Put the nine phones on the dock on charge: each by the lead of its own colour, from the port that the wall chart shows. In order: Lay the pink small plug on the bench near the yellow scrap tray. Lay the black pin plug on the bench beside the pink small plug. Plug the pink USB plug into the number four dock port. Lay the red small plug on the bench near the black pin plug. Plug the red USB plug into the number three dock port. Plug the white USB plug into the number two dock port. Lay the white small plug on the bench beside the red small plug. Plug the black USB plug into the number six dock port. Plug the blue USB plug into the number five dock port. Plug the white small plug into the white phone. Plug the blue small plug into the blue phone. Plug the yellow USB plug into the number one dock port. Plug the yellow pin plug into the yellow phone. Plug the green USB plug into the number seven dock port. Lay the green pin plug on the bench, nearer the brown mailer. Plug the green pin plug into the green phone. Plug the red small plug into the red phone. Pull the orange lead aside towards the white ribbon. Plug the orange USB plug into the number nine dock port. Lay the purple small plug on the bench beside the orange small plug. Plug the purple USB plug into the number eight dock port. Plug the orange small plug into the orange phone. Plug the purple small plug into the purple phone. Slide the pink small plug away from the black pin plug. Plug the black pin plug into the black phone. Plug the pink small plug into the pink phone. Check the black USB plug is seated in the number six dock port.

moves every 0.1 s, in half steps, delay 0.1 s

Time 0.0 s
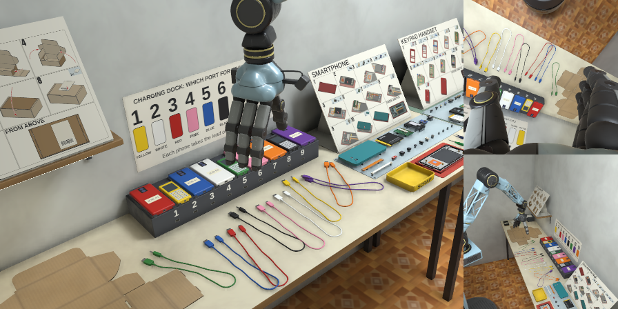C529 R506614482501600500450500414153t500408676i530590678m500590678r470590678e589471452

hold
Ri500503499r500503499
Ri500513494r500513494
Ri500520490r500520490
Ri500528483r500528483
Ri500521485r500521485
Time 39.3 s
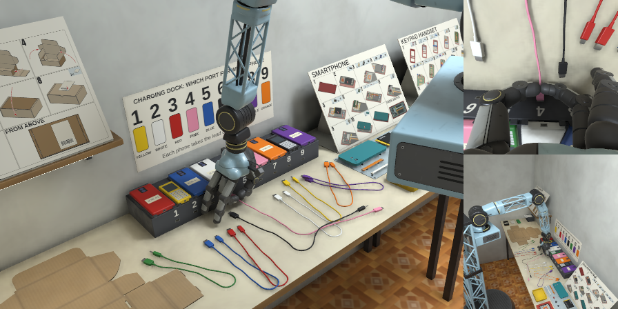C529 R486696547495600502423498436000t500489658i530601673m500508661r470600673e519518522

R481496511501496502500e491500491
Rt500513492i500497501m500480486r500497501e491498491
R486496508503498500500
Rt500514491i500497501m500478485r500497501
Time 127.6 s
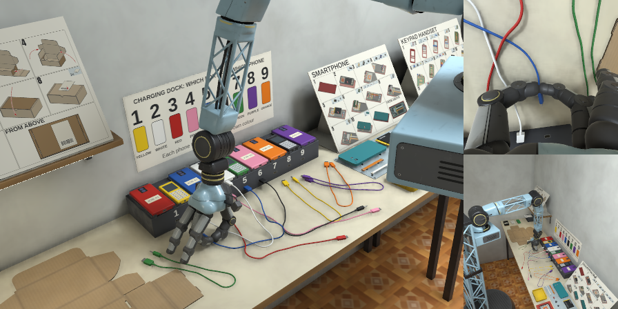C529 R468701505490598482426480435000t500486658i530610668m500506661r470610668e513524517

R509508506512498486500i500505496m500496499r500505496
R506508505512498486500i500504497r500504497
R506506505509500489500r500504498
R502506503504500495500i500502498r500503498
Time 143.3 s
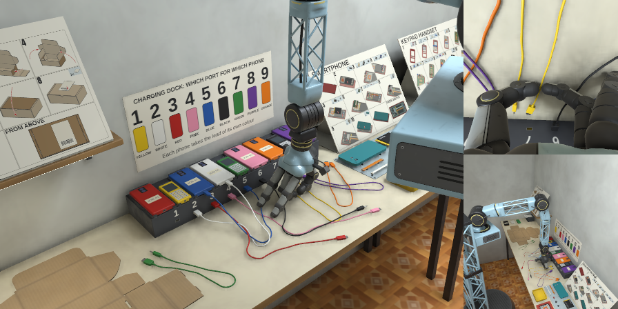C529 R531701555493600507422499437002t500486658i530622659m500511660r470621660e545518539

Rt500504500m500495500
Rm500495500
Rt500504500m500495500
Rt500504500
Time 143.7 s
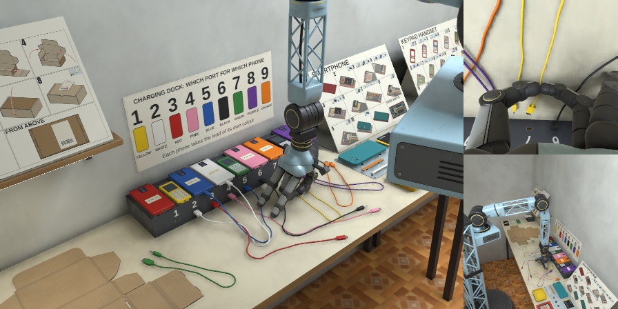C529 R531701555493600507422499437000t500489658i530622659m500507661r470621660e545518539

Rt500501499m500497498r500503497
Rt500503497i500500499m500493496r500501499
Rt500505496i500495504m500490494r500496503
Ri500492506r500493505
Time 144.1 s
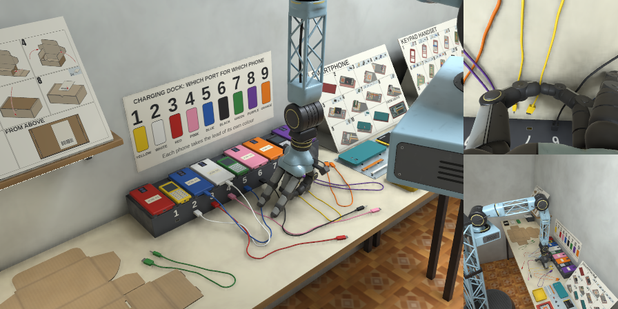C529 R531701555493600507422499437000t500489658i530621660m500507661r470620661e545518539

R503502498i500491507r500493505
R514492485496500505500i500491507r500494505
R525484470493502510500i500493506r500495503
R531486464492502513500r500499501
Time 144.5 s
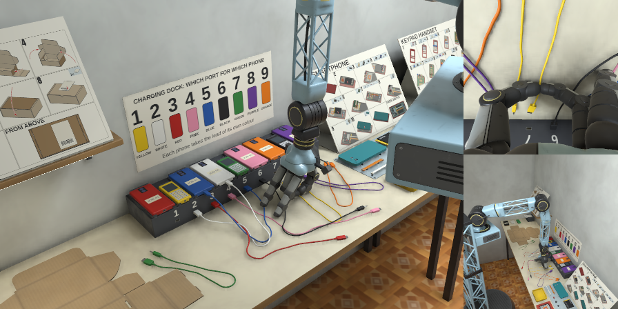C529 R534699552488599503422492438000t500488658i530609669m500507661r470609670e555516543

R526490464490502514500i500499501r500498501
R516496474491500511500i500497502r500495503
R510498486495500506500i500496502r500497502
Rt500505497i500498501m500492495r500496502
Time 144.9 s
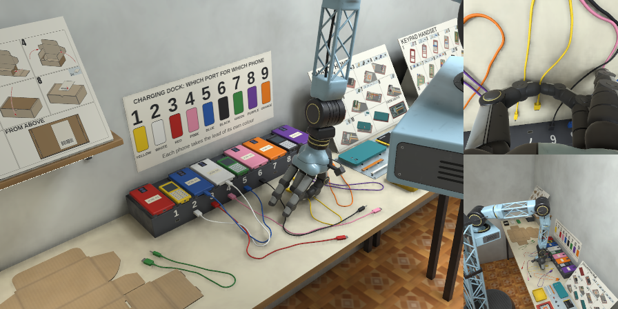C529 R537698546480598498422483439000t500488658i530606671m500507661r470605672e570516548

R500500497t500504498i500499500m500494497r500498501
Rt500503498m500495497r500501499
Ri500500499r500502498
Rr500502498
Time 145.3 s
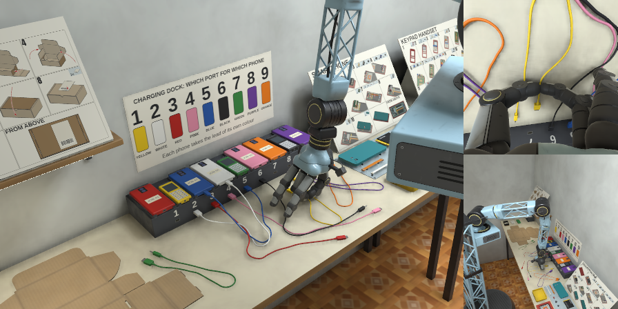C529 R537698545480598498422483439000t500488658i530605672m500507661r470604672e571517548

Ri500501499
Ri500502499r500502499
Rt500501499i500506497m500499498r500506497
Rt500496499i500512492m500505499r500513491
Rt500493500i500516489m500509500r500515488
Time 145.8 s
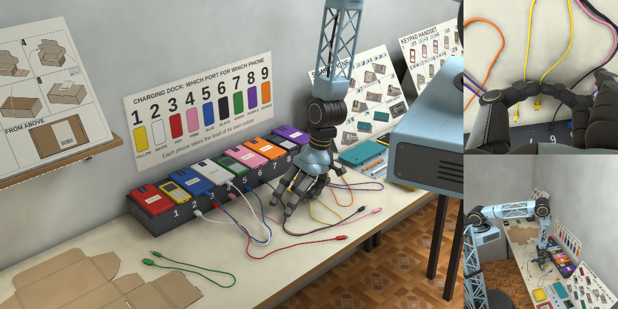C529 R537698545480598498422483439000t500488658i530609669m500507660r470609669e571517549

Ri500513489m500509500r500513489
hold
Ri500504497r500503498
Rr500501499
